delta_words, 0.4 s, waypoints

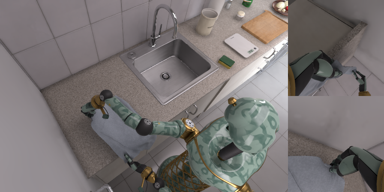R -231 851 392, -3 100 0, -100 -3 -2, 0, tips 12 31 105, 18 40 105, 3 39 105. L -43 910 206, -64 -53 56, 41 -85 -34, 0, tips 12 -34 105, 18 -39 104, 4 -39 105. Camera 1867, 4 85 52, 100 -5 0

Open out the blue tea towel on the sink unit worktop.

R up 98 away 1t506538477i495476484m502487492 L left 1 up 98t506460475i495524484m501511493
